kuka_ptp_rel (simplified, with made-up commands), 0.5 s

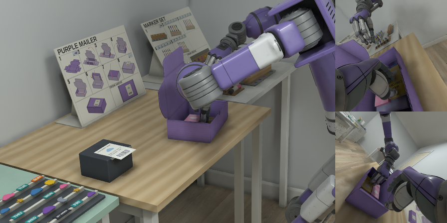R joints 65 77 -61 114 137 -34 -94, 428 -179 923, 32 38 -87, 8 90 42, 26, tips 15 27 125, 24 67 125, 6 68 126, -10 40 66. L joints 87 39 -91 112 60 -44 -2, 407 -7 824, 7 1 -100, -20 98 -1, 21, tips 16 -30 124, 24 -65 125, 6 -65 125, -10 -40 66. Torso joints 435. Base. Camera -145 1705 1548, 35 -87 -36, -93 -35 -5

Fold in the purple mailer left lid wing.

R: PTP_REL {A1 16.54, A2 -2.16, A3 -11.29, A4 7.28, A5 -33.51, A6 -9.20, A7 43.00}
R: GRIP(25.0)
L: PTP_REL {A1 -0.11, A2 -0.06, A3 -0.06, A4 -0.15, A5 -0.01, A6 0.09, A7 -0.06}
L: GRIP(32.6)
L: SET_thumb({thumb_x -0.9, thumb_y 2.0, thumb_z 0.1})
